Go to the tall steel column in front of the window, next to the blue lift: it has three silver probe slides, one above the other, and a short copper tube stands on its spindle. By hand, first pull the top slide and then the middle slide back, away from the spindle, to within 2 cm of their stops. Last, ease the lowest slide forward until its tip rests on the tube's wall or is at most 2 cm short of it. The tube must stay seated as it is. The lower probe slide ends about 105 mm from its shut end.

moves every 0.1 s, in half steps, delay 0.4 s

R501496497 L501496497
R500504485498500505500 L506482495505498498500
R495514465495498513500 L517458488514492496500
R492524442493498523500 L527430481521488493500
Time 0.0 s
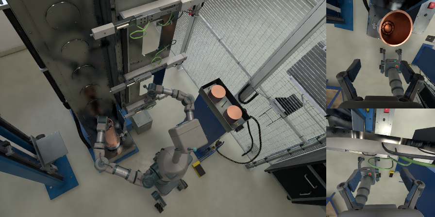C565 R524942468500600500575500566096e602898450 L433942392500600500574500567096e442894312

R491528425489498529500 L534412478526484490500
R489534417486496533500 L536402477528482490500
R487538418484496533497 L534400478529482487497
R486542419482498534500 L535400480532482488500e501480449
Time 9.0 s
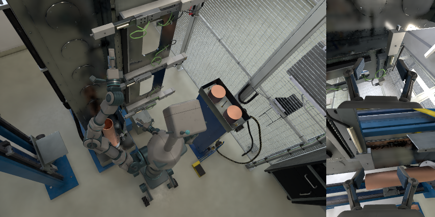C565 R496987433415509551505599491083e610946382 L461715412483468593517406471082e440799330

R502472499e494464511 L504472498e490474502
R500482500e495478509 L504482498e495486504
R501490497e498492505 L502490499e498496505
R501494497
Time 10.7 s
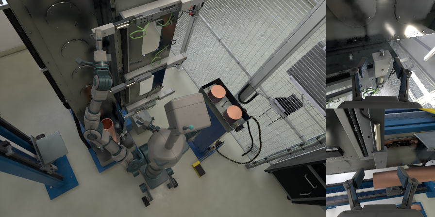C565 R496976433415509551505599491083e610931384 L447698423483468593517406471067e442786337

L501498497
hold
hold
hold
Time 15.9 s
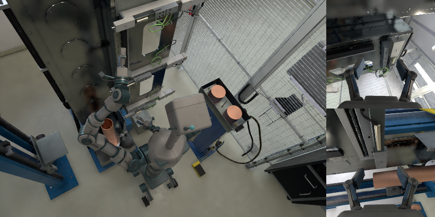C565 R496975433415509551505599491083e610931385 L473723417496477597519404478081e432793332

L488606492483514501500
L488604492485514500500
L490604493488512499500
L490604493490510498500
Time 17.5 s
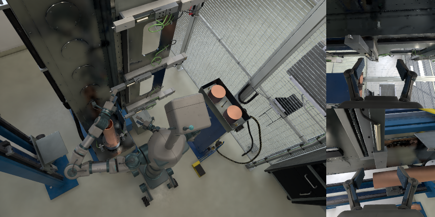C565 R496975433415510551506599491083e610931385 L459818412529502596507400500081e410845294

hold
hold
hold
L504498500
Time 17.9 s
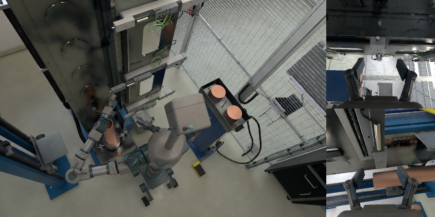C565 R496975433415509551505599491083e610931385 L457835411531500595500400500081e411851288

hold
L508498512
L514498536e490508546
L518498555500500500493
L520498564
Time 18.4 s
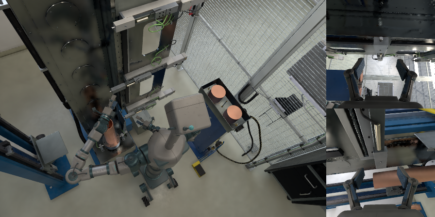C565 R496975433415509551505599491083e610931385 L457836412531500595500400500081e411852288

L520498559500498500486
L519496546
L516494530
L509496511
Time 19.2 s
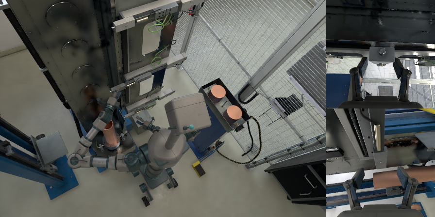C565 R496976433415509551505599491083e610931385 L463836430531500595500400500067e409857311

hold
hold
hold
hold
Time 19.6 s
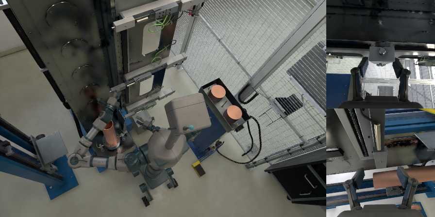C565 R496975433415509551505599491083e610931385 L463836430531500595500400500058e409858311

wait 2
L518498507
L534498518
L549498526
L560498532
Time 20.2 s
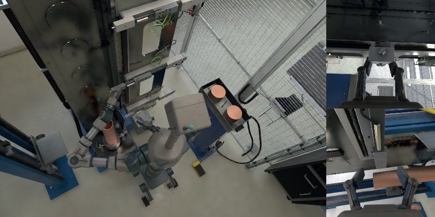C565 R496975433415509551505599491083e610931385 L463836430531500595500400500044e409858311

L568498535e513518562
L573498540e514518562
L574498539e515516557
L574498539e514514551
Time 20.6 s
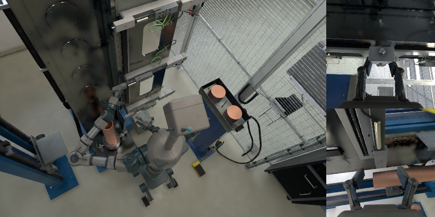C565 R495975432415510551506599491083e610931385 L465836432530500595500400500044e410860318

L568498535
L561498530
L552498523
L543498518
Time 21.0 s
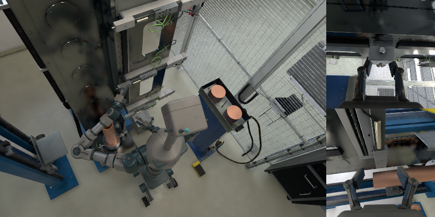C565 R495975432415510551506599491083e611931385 L474836437529500596500400500044e413864331

L534498511
hold
hold
hold
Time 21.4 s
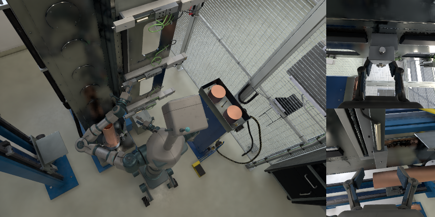C565 R496975433415510551506599491083e611931385 L482836442528500596500400500044e416866341

hold
hold
L504496498500500500500
hold
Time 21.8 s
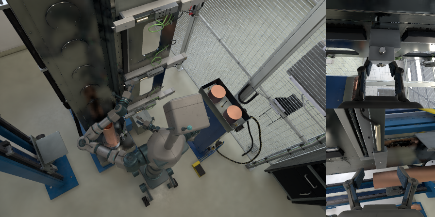C565 R496976433415509551505599491083e611931385 L485836444529500596500400500044e417866342

hold
hold
L503496497500500500523
hold
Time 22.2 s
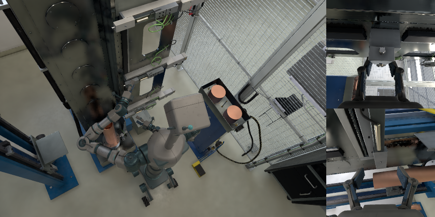C565 R496976433415509551505599491083e610931385 L485836444529500596500400500044e417866342

hold
L504498498
hold
hold
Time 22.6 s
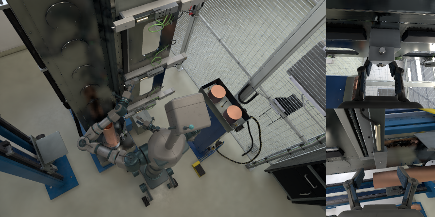C565 R496976433415509551505599491083e610932384 L485836444529500596500400500044e417866341

R496498500 L502498495500500500509
R474498501 L499498478500504500500
R453496503500500500496 L495496460500504500512
R440498507 L487496447
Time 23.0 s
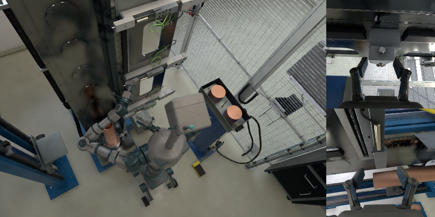C565 R496976433415509551505599491083e610932384 L485836444529500596500400500067e417866341

R436500509500500500493 L484498439
R443498510 L482498440
R454500514499500498493 L485498447
R462500519 L491496460
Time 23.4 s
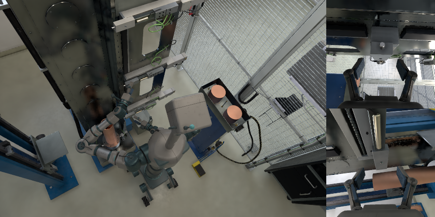C565 R489976434415509551505599491079e605932385 L484836438531500595500400500082e415866337

R473500519 L497496473
R487500510 L501498488
R499498503 L505498498
hold
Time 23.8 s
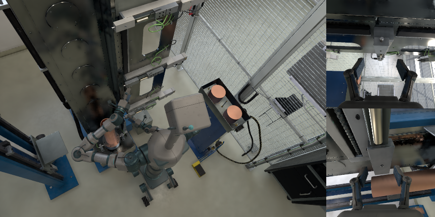C565 R476976437415509551505599491067e591933388 L480836426531500595500400500082e411865323

R504496498500500500462
R504496498
hold
hold
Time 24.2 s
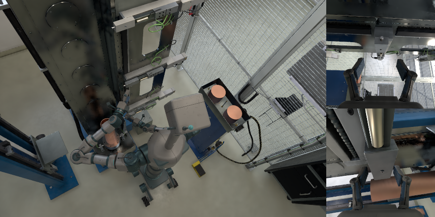C565 R473977439415510551506599491067e587932390 L479836423531500595500400500082e411864319

hold
hold
hold
hold
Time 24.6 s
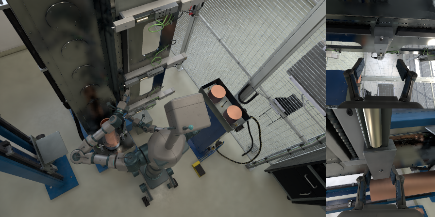C565 R474977439415510551506599491046e587932390 L479836423531500595500400500082e411864319

R486492493
R471494484
R455494474
R445494470
R439494466
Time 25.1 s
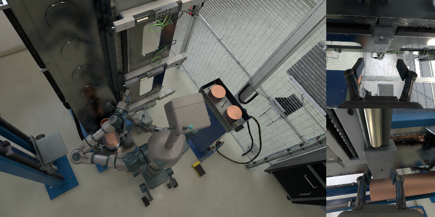C565 R474977439415509551506600492045e587932390 L479836423531500595500400500082e411864319

R436494465
R434494464
R434494466
R440494470
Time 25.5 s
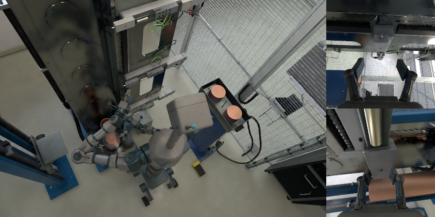C565 R468977435415508552505600493045e581932388 L481836424531500595500400500082e411864319

R448494473
R455494478
R462494484
R474494490
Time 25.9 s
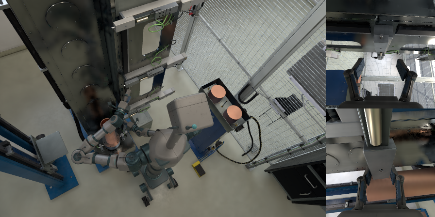C565 R458977429415508553505600493045e570930385 L481836424531500595500400500082e410864319

R482494495
hold
hold
hold
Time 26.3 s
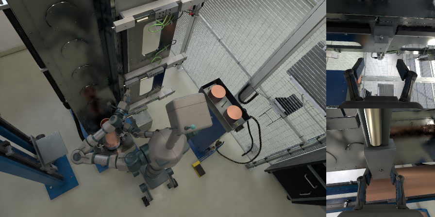C565 R453977426415508553505600493045e564928384 L480836423531500595500400500082e410864319

hold
R502496499500500500500
hold
hold
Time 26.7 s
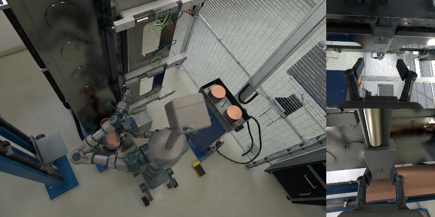C565 R452977425415507552505600493045e563928384 L479836423531500595500400500082e410864319

hold
R504496498500500500500
hold
hold
hold
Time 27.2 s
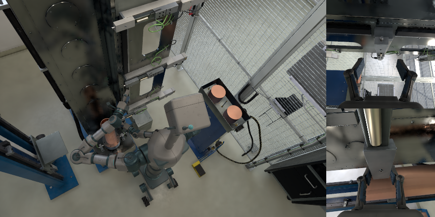C565 R452977425415507553504600494045e563928384 L479836423531500595500400500082e411864319

R504496498497500499523
hold
hold
hold
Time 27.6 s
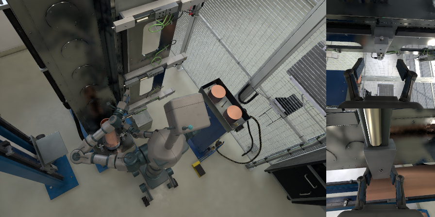C565 R452977425415506553504600495044e563928384 L479836423531500595500400500082e411864319

R504498500500500500500
hold
R504496500497500499508
R512494492492498497500
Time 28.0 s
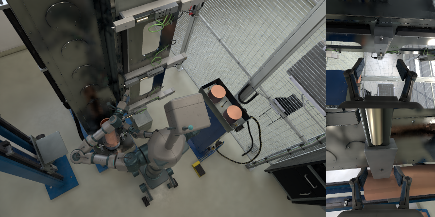C565 R452977425415506553504600494067e563928384 L479836423531500595500400500082e411864320

R524492485493498499511
R538490477
R547490472
R550492469
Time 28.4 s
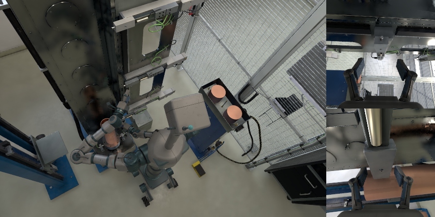C565 R452977425415508552505600493075e564928384 L479836423531500595500400500082e411864320

R547492472
R538492477
R528492483
R519496489
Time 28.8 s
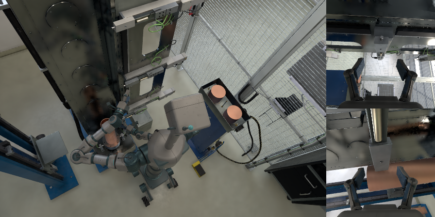C565 R461976420415510551506599490081e575932378 L479836423531500595500400500082e411864320

R515496493
hold
R504496498
hold
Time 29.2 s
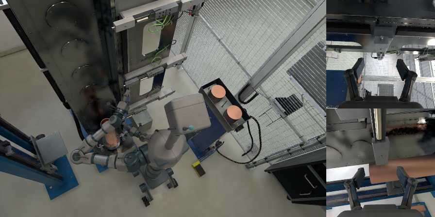C565 R468975415415510551506599490081e584934373 L479836423531500595500400500082e411864319

R502498499500498500500
hold
R502496499500500500500
hold
hold
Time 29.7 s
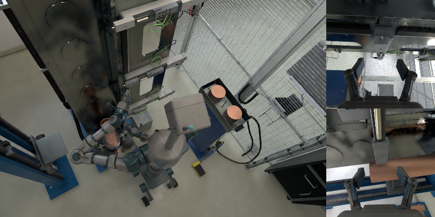C565 R469975415415509551505599490081e586934372 L479836423531500595500400500082e411864319

hold
hold
hold
hold
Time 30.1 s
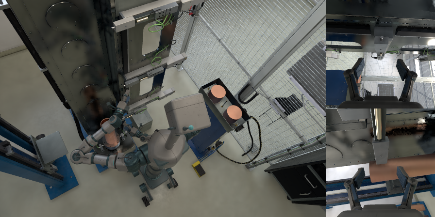C565 R469975415415510551505599490081e586934373 L479836423531500595500400500082e411864319

hold
hold
hold
hold
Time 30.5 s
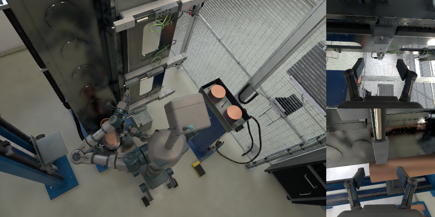C565 R469975415415510551505599490081e586934373 L479836423531500595500400500082e411864319

hold
hold
